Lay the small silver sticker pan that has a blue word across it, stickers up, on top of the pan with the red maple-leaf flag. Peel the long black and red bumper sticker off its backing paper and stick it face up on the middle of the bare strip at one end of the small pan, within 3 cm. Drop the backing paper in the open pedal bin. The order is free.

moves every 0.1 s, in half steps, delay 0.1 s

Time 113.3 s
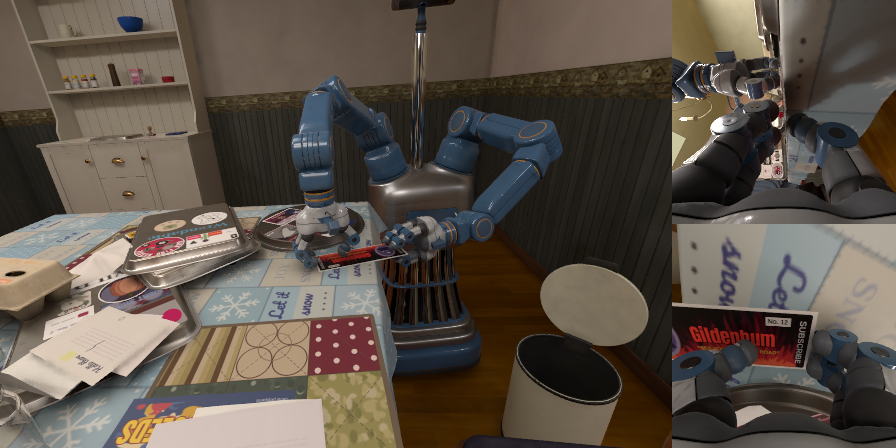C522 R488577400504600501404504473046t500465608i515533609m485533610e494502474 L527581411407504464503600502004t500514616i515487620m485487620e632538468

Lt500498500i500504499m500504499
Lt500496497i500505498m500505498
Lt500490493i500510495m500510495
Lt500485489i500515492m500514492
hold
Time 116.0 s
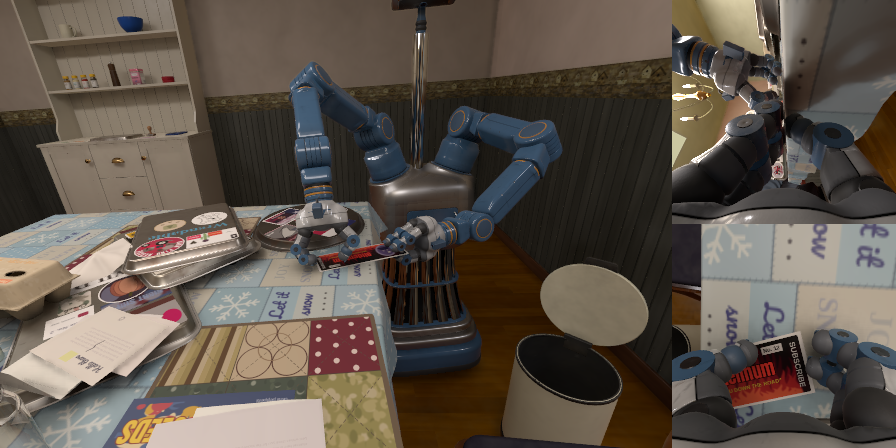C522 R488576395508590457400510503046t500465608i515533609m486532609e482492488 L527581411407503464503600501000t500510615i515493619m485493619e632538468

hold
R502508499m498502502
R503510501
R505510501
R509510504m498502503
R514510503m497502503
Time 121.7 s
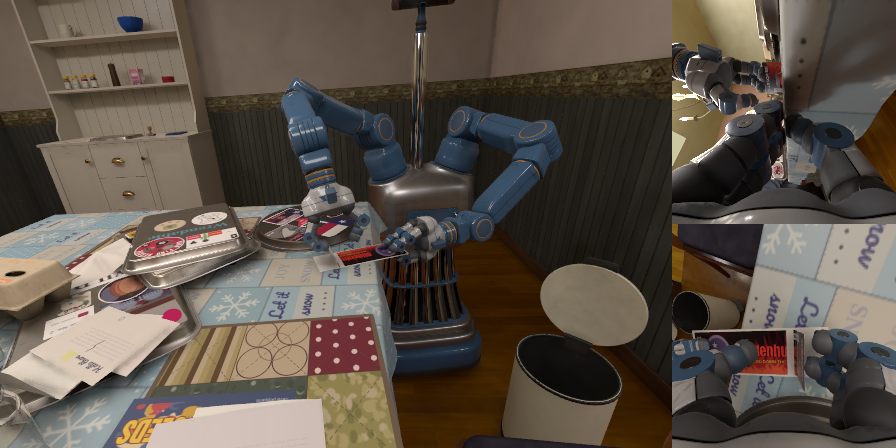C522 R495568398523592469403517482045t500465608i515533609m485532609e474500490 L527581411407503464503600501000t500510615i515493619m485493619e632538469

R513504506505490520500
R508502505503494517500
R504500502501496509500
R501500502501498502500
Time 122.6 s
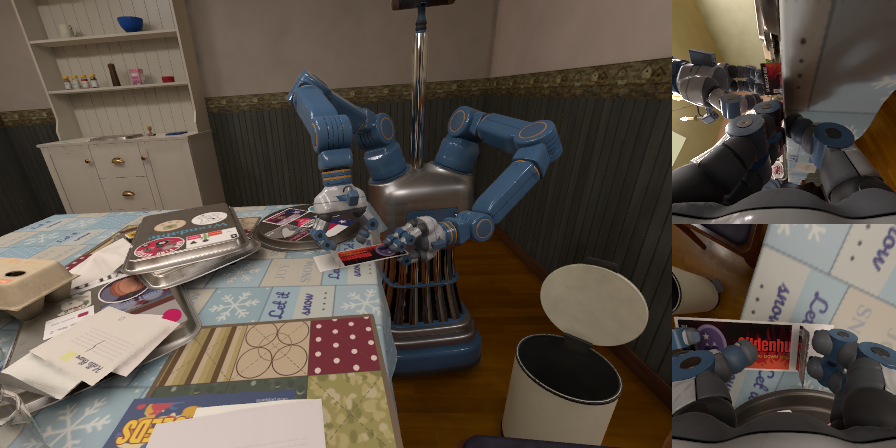C522 R498569400508597475404500472046t500465608i515533609m485533609e480497487 L527581411407503464503600501000t500510615i515493619m485493619e632538469

R498510504509500504500t500505500i500495500m500495500
R496514505512500504500t500505500m500495500
R494516506514500503500t500505500i500495500m500495500
R492516507515500505500t500505500i500495500m500495500
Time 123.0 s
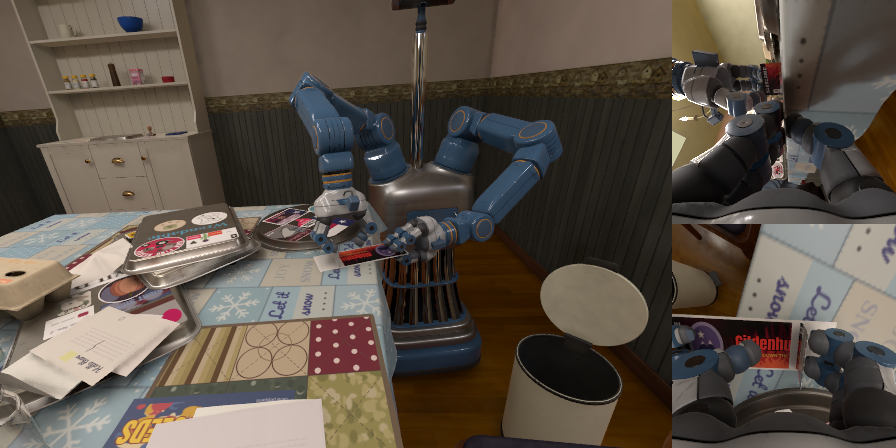C522 R498571400505598481404500472039t500469608i515530609m485530609e481499484 L527581411407503464503600502000t500510615i515493619m485493619e632538469

R492518507517500506500t500505500i500495500m500495500
R492518507517500506500t500505500i500495500m500495500
R495516508515500505500t500505500i500495500m500495500
R495514508512500504500t500505500i500495500m500495500
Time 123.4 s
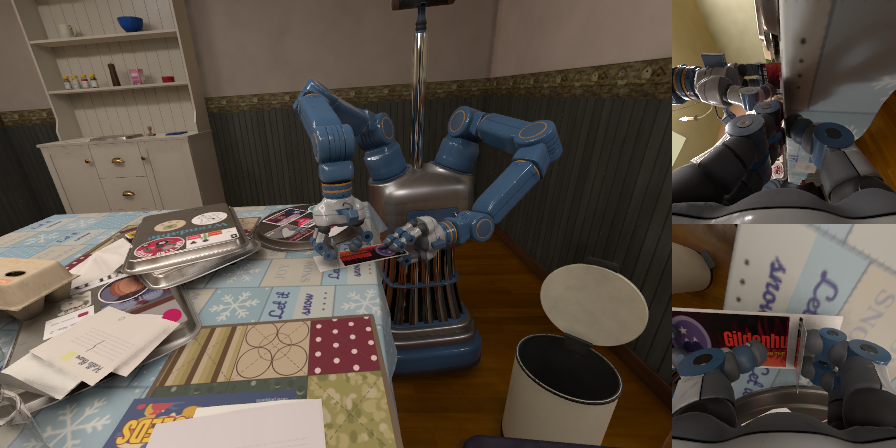C522 R496575401502600494404500472028t500474608i515525609m485525609e484503480 L527581411407504464503600502000t500510615i515493619m485493619e632538469

R496508505508500502500t500505500i500495500m500495500
R497504502t500505500i500495500m500495500
R495502499t500505500i500495500m500495500
R495500499t500506500i500500499m500494500
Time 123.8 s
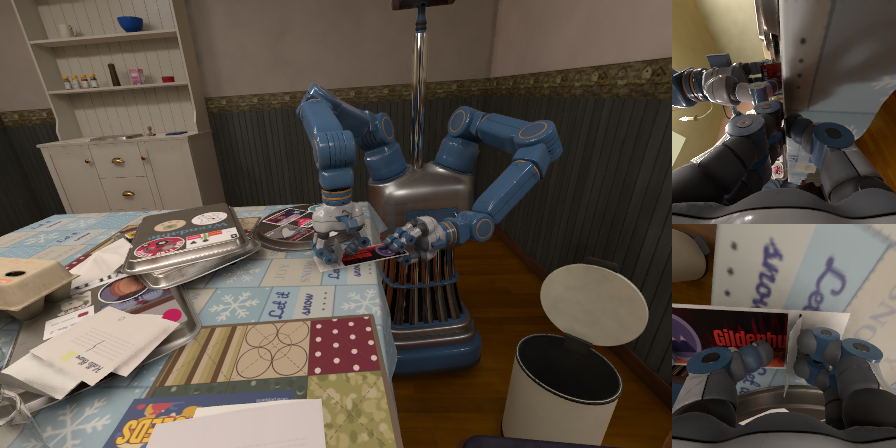C522 R495577402500600500404500472018t500479608i515520610m485520610e486506477 L527581411407504464503600502000t500510615i515493619m485493619e632538469

R493502500t500506500i500502500m500494500
R492502498t500506499m500499499
R492502498t500506500
R492502498t500505500
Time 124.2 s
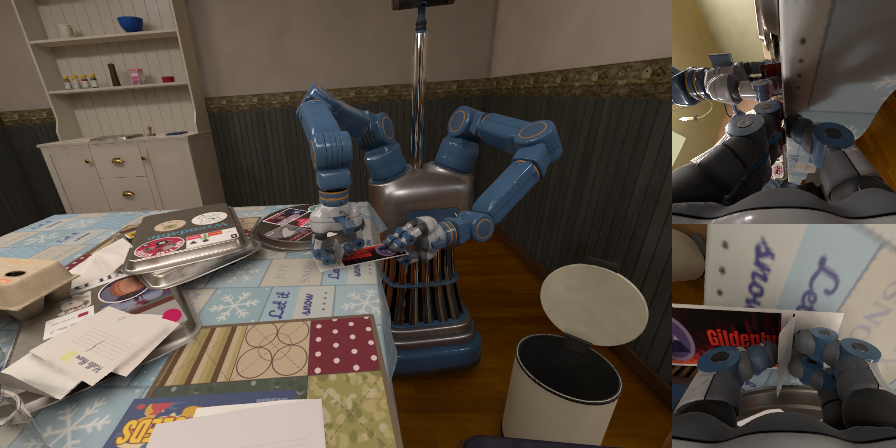C522 R494577402500600500404500472008t500486608i515519609m485514610e486507477 L527581411407503464503600501000t500510615i515493619m485493619e632538469

R492502498t500501500m500499500
R493502500t500502497i500496498m500495498
R495502499t500506493i500492495m500491495
Rt500509491i500490494m500490493
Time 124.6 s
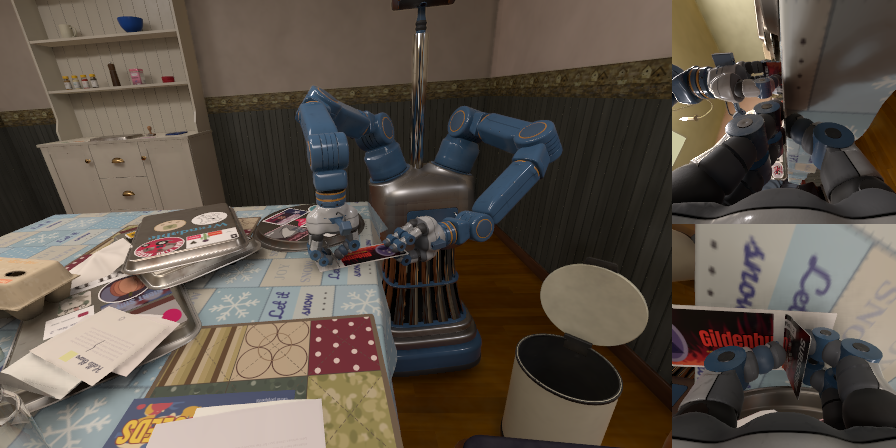C522 R492578402500600500404500472004t500490607i515520609m485515609e486507477 L527581411407503464503600501000t500510615i515493619m485493619e632538469

Rt500507493
Rt500506495m500493495
Ri500497499m500493496
hold
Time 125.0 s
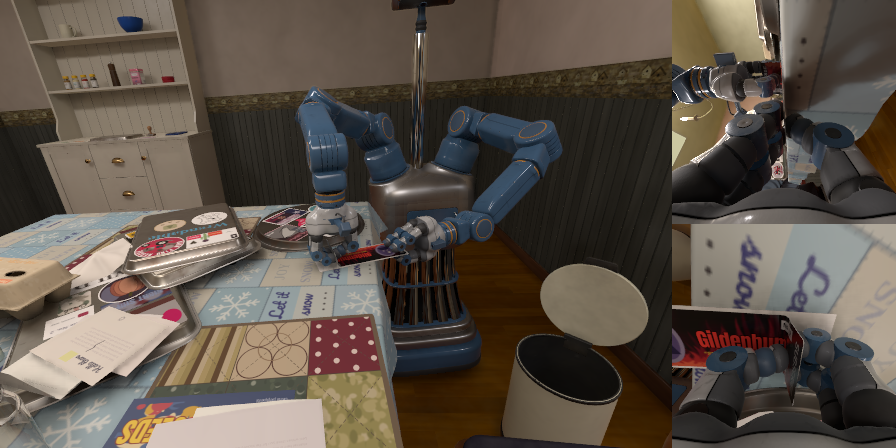C522 R492578401500600500404500472000t500493603i515512605m485511607e486508477 L527581411407503464503600501000t500510615i515493619m485493619e632538468

R498498501504502491500i500497499
R498498501507502480500t500506496m500493496
R498498501506500475500i500497498
R501498502508500474500i500496498
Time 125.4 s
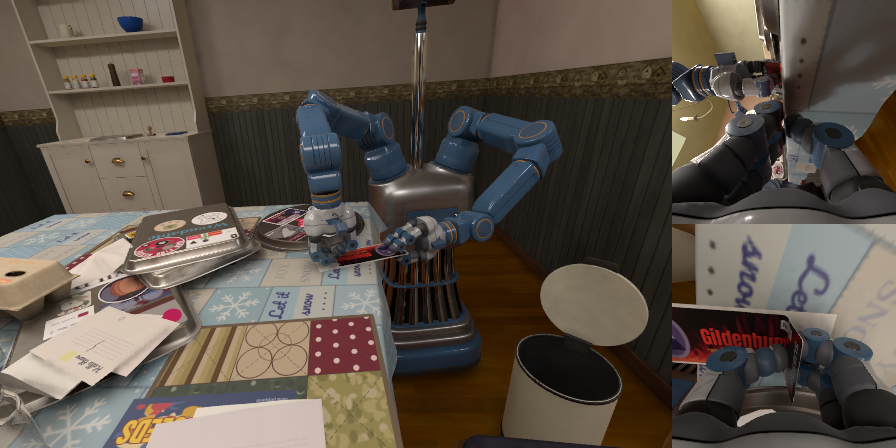C522 R492578401507600502404508473000t500493604i515512605m485511607e485510476 L527581411407503464503600502000t500510615i515493619m485493619e632538468

R501498502508500474500t500507495m500492495
R500498500506500475500
R500500500508500474500i500495497m500491495
R502502499507500477500t500507494
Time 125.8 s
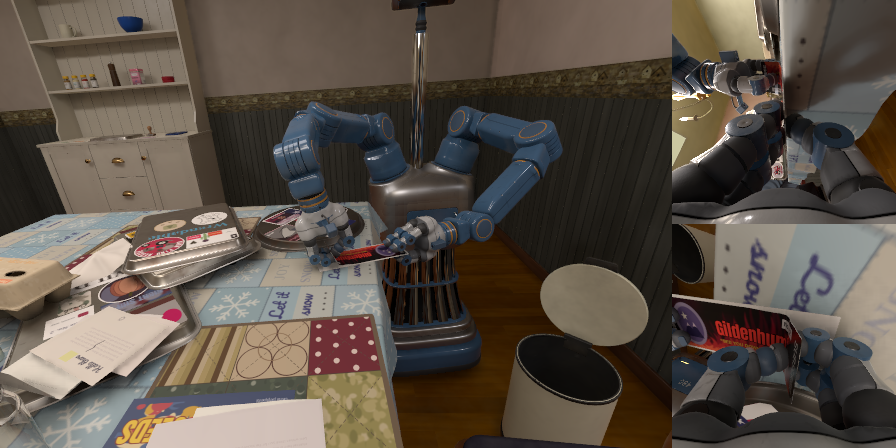C522 R492577401524597507407525473000t500494605i515512606m485511608e486518474 L527581411407504464503600502000t500510615i515493619m485493619e632538469

R503504501505500485500m500490495
hold
R503506501
hold
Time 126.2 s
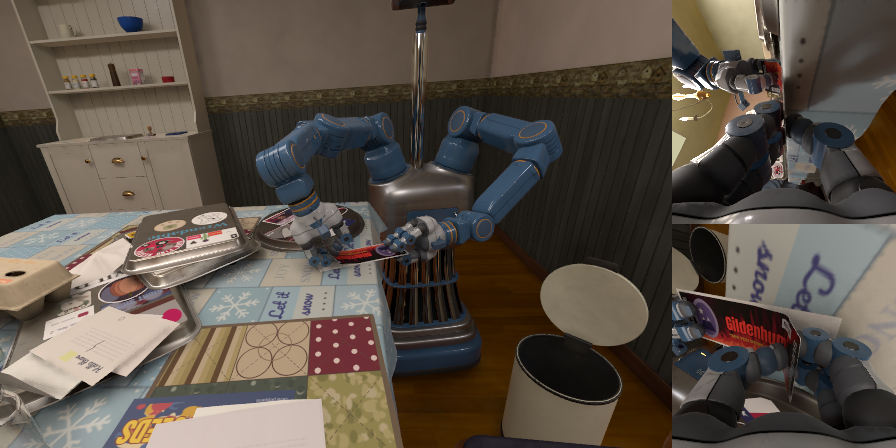C522 R491576401537592511411539474000t500493605i515511606m485510609e490524470 L527581411407504464503600501000t500510615i515493619m485493619e632538469

Lt500490493i500510495m500509495
Lt500496498i500503498m500503498
Lt500501500i500499500m500499500
Lt500501500i500499497m500500496
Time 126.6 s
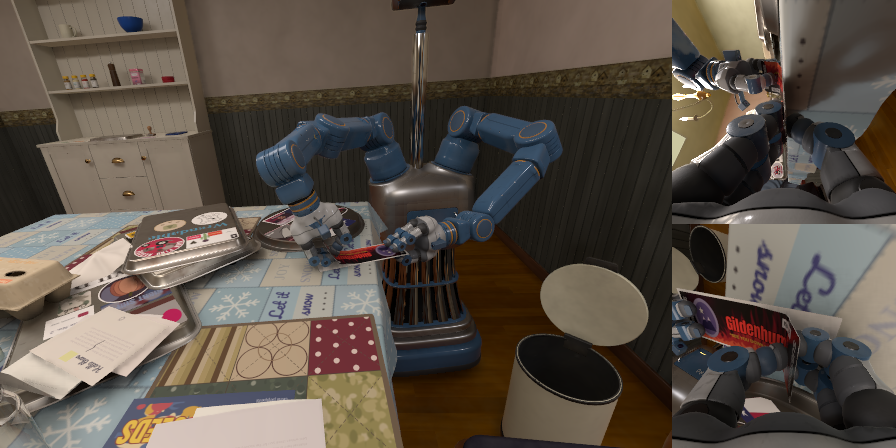C522 R491576401537592511411538474000t500493605i515511606m485510609e491524470 L527581412407504464503600502000t500511615i515493619m485492619e632538469

Lt500501499i500496497m500496498
Lt500502499i500499495m500497497
Lt500506499i500493498m500491499
Lt500513500i500484500m500486500
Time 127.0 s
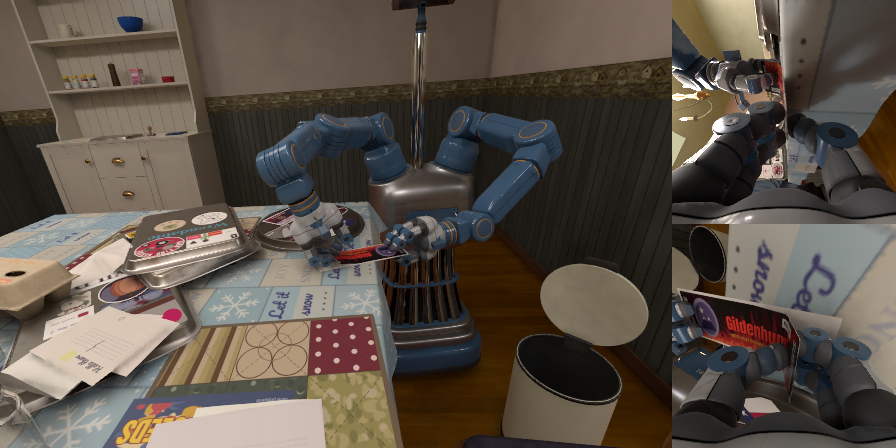C522 R491576401537592511411539474000t500493605i515511606m485510609e491524470 L527581411407504464503600502000t500513615i515492616m485491617e632538469

Lt500518500i500478502m500482501
Lt500518501i500480502m500483501
Lt500519501i500482501m500483501
Lt500519501i500479501m500481501
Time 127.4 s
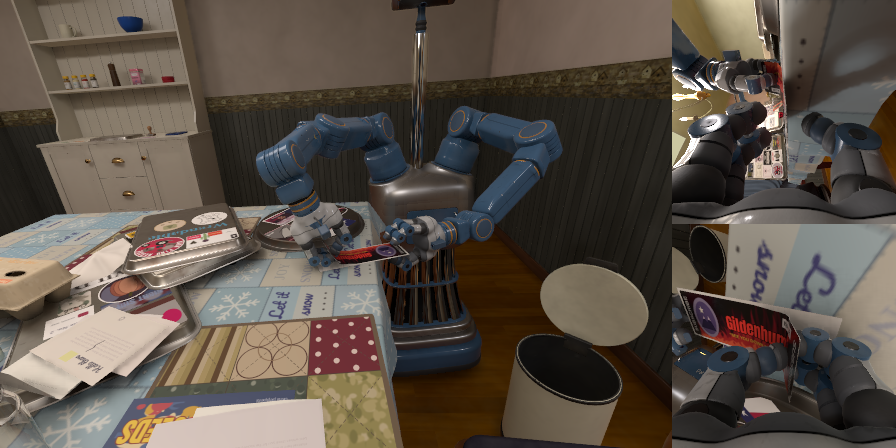C522 R491576401537592511411539474000t500493605i515511606m485510609e491524470 L527581412407504464503600502031t500529615i515475617m485476617e632538468

Ri500495496 Lt500520500i500478500m500478501
Lt500518500i500479500m500478500
hold
Lm500490499
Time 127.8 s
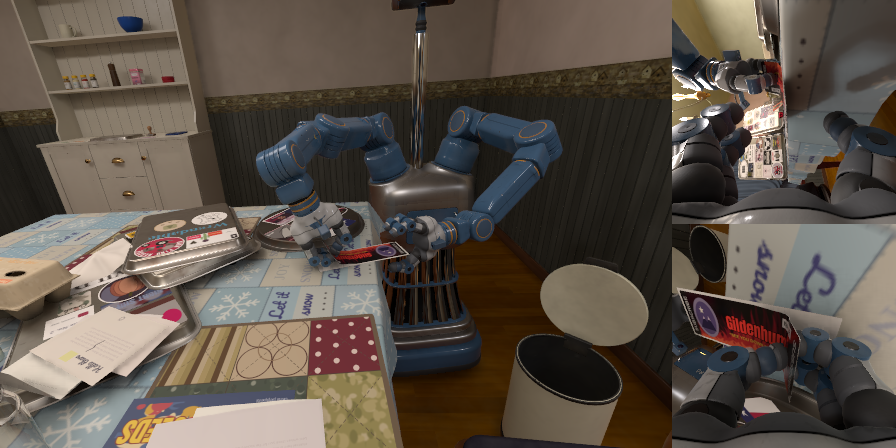C522 R491576401537592511411539474000t500493605i515511606m485510609e491524470 L527581411407504464503600502079t500552616i515450618m485451618e632538469

hold
hold
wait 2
R502506499500502500500 L501500502
R493502497497502507500 L510500505
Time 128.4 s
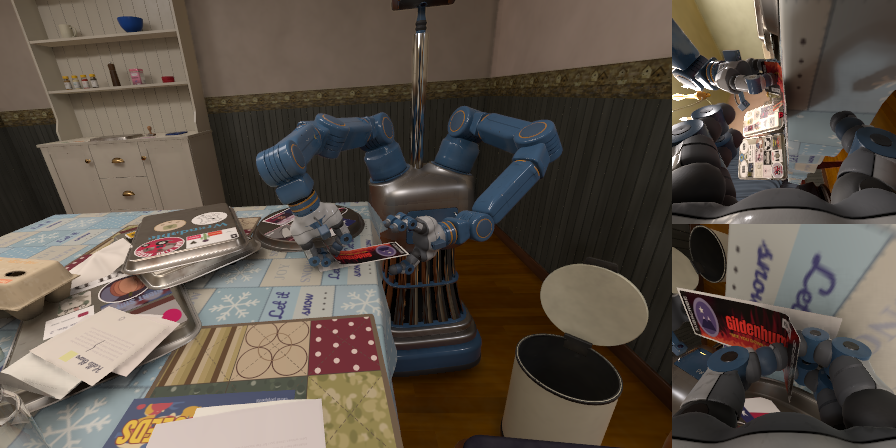C522 R491576401537592511411538474000t500493605i515511606m485510609e491524470 L527581412407504464503600502090t500557616i515445618m485445617e632538469

R487500494495500515500 L521498508
R479494492494500525500 L533498513
R475488489491504528500 L543498516
R483490491493516520500t500507494i500494495 L546496519
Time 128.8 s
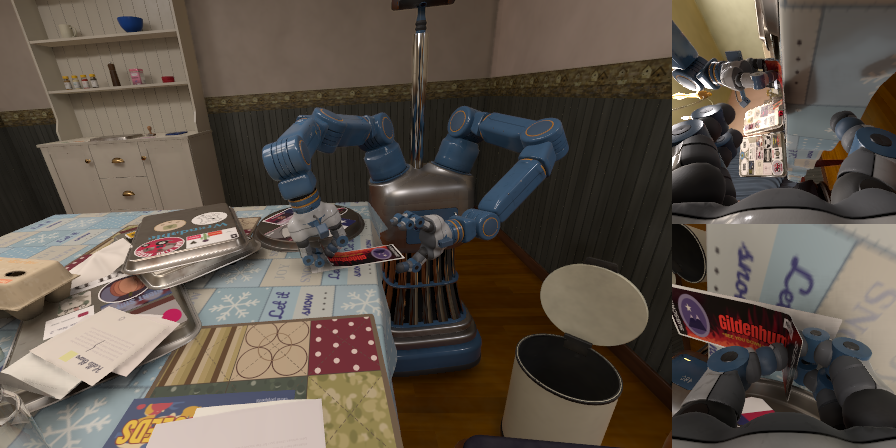C522 R488576400524597507407525474000t500493605i515512606m485509609e489520472 L533581414407504464503600502090t500557616i515445618m485445617e636537469

R491494496497528511500 L544496518
R497496499500534504500 L533498513
R503498501499534503500 L522498510
R503498501499534503500 L511500507500502496500
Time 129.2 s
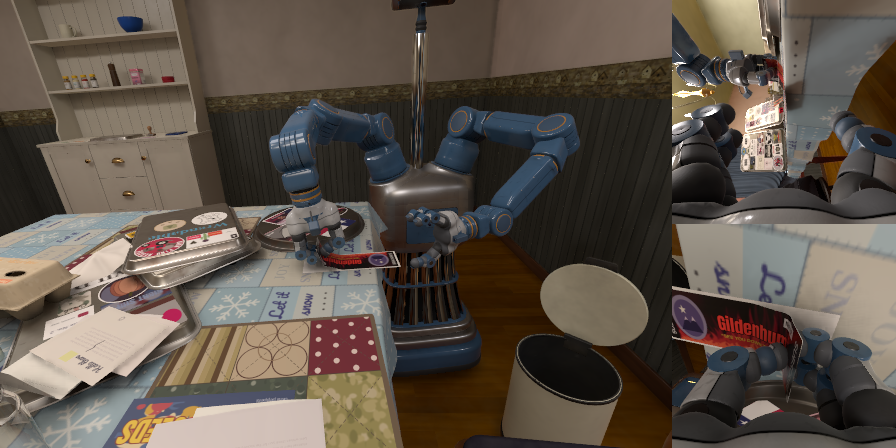C522 R486575399517599502402517494000t500493605i515512606m485509609e486515474 L541580417407504464503600502090t500557616i515445618m485445617e645534472

R504496502499534503500 L505500504502502492500
R504496502500534504500 L504502502504502488500
R507498503500536504500 L504502502505502485500
R510498501499536503500e501476506 L505502501506502483500
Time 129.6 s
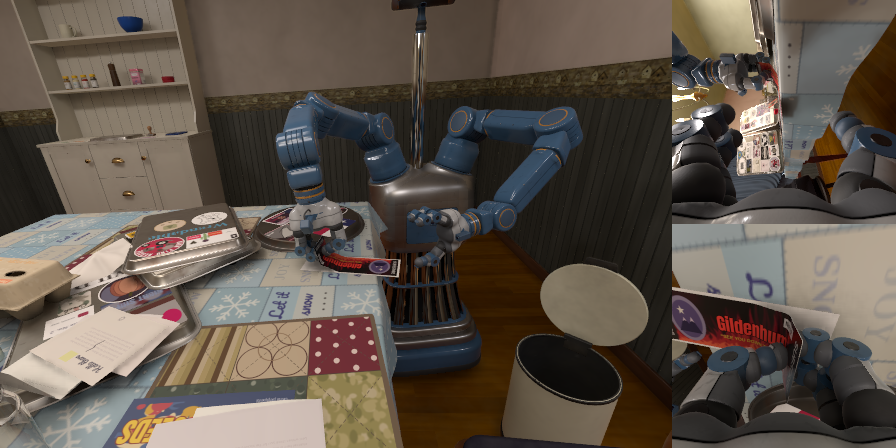C522 R487574399514599498403514520000t500493605i515512606m485509609e484511477 L543581418407511466511599504090t500557616i515445618m485445617e646531472

R512498504501534502500 L507502503506502483500
R515496505501534502500 L505500504507504484500
R517496506502534503500 L505500504507504484500
R517496506502534503500 L507502503506502483500
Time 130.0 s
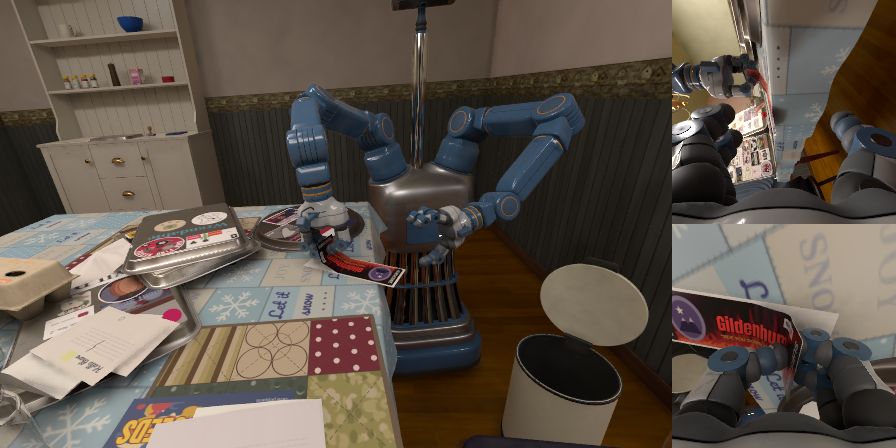C522 R490574400511599495410512543000t500493605i515512606m485509609e484506479 L544581418408523468522597507090t500557616i515445618m485445617e644522472

R517498506501534502500 L507502503504502484500
R515498505501534502500 L505502504504502484500
R515498505502534503500 L505500504506502483500
R517496506502534503500 L507502503506502483500
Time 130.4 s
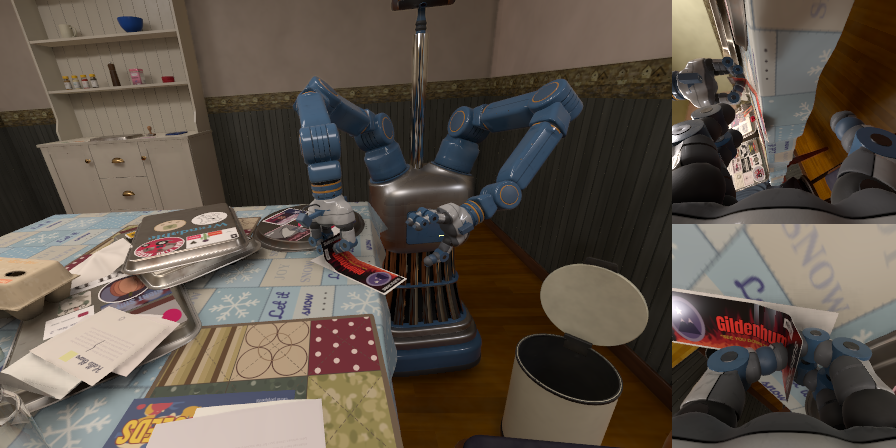C522 R494574401507600494427510568000t500493605i515512606m485509609e485502479 L546581419412537471536593511090t500557616i515445618m485445617e641514473

R520496509503534501500 L504502502507502484500
R519498512503534501500 L502502503507502484500
R519498512504534502500 L499500503504502484500
R522498513504534502500 L488500503503502489500
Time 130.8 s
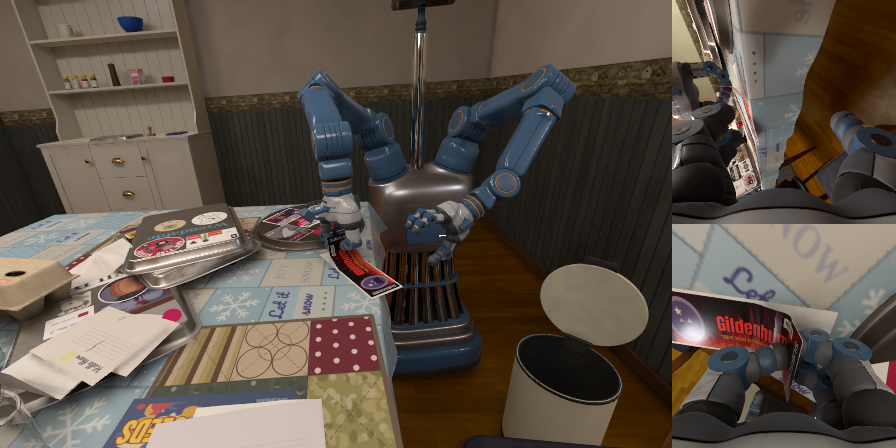C522 R498573403504600494447507585000t500493605i515512606m485509609e488498480 L546582419417550474547587515090t500557616i515445618m485445617e634505474

R520498514503536501500 L476502503
R519498512503536501500 L473504502501500497500
R519498512503534501500 L479500501
R520498514503534501500
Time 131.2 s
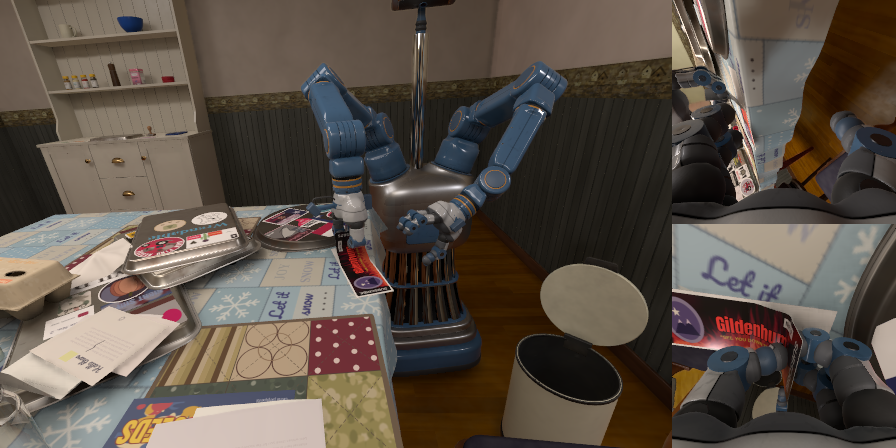C522 R502573406502600496472504596000t500493605i515512606m485509609e490495480 L542582420419553475551585515090t500557616i515445618m485445617e628502473

R520498514503534501500 L498500501
R520498514503534501500
R518498515503534501500
R517498518503534501500t500507495i500493494m501491493
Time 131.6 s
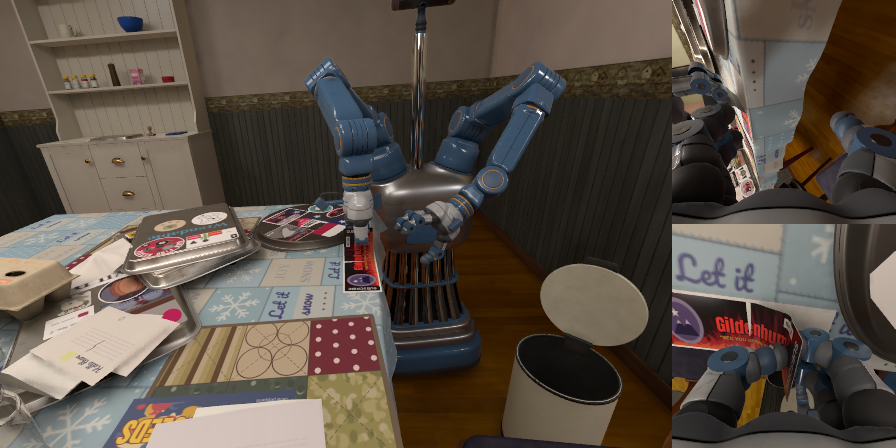C522 R507573409501600498498502600000t500493605i515512606m485509609e493491481 L541582420419553475551585515090t500557616i515445618m485445617e627503473

R517496518503534501500
R518498515502534499500
R518498515502534499500
R514498512502526499500 L498498501
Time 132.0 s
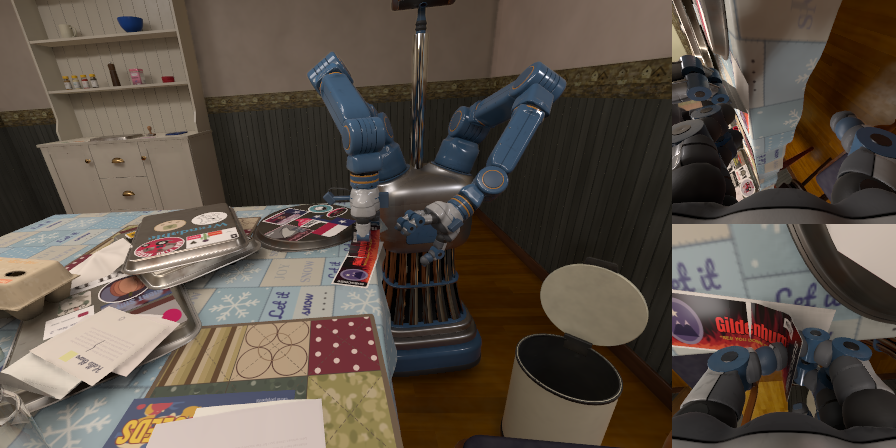C522 R511573412500600499525501597000t500493606i515512606m485509609e495488482 L541582420419553475551585515090t500557616i515445618m485445617e627503473

R508498509502518499500
R503500505
hold
hold
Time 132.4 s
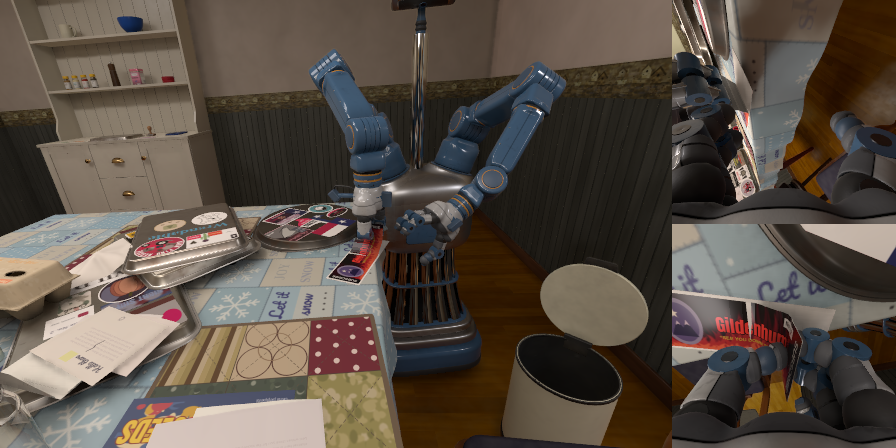C522 R512573414501600500536500593000t500493606i515512606m485509609e496487482 L541582420419553475551585515090t500557616i515445618m485445617e627503473

hold
R498496497503500501500
R495492491504500500500
R492488486508500498500
R488486484510500497500
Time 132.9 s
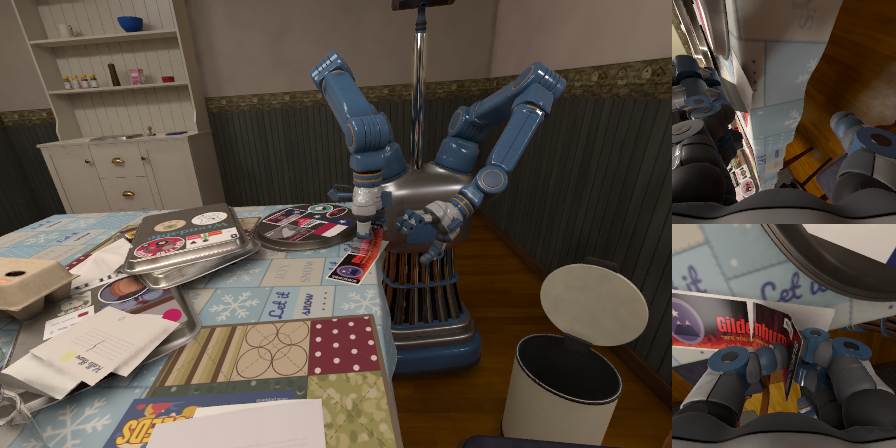C522 R512572413501600502536498593000t500493606i515512606m485509609e496488481 L541582420419553475551585515090t500557616i515445618m485445617e627503473

R489488481510500497500 L496500500
R489488478510500497500 L489502502
R489492478510500497500 L483504503
R489496478510500497500 L480504502
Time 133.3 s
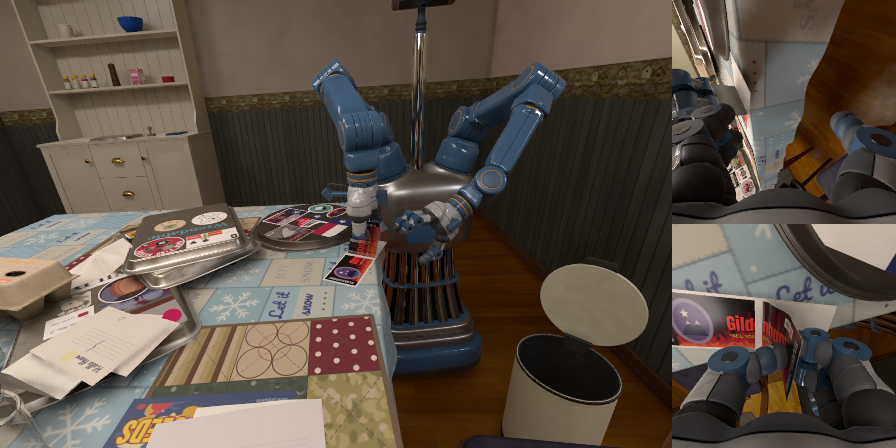C522 R509569408504599510536490593000t500493606i515512606m485509609e498494477 L540583420419553475551585515090t500557616i515445618m485445617e627503473

R491500477513500495500 L478502502
R490504480515500493500 L478502502
R491506485511500496500 L479504501
R494504490508500498500 L480504502
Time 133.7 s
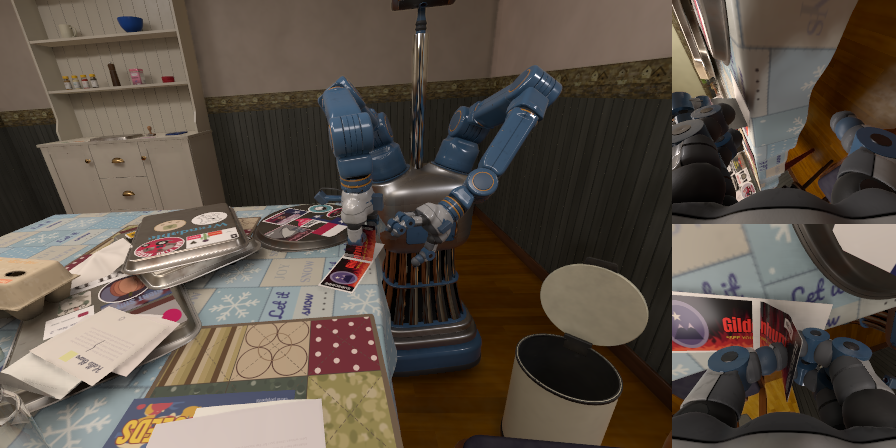C522 R507569403508598519535479591000t500493606i515512606m485509609e502505470 L535584420419553475551585515090t500557616i515445618m485445617e624505472

R498502497 L485502502
L489500502
L494500501
hold
